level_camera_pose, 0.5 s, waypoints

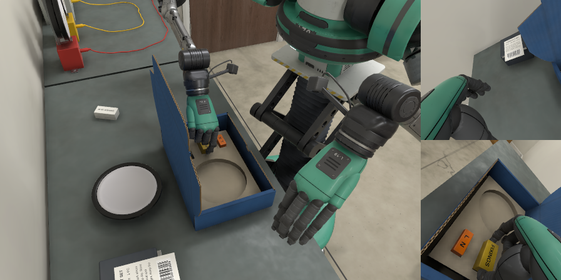R -10 649 620, -11 99 2, 33 6 -94, 28, tips 14 17 124, 15 76 125, 6 45 62, -10 43 56, -22 42 51. L 161 483 309, 0 100 0, 77 0 64, 96, tips 15 12 123, 21 -106 124, 4 -106 125, -12 -107 122, -28 -104 102. Base. Camera 687, 1 72 70, 100 -1 0
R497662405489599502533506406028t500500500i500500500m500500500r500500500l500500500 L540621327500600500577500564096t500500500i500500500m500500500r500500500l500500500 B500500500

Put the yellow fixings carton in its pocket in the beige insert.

R497663405492600501534504406033t500496500i500503500m500499501l501499501
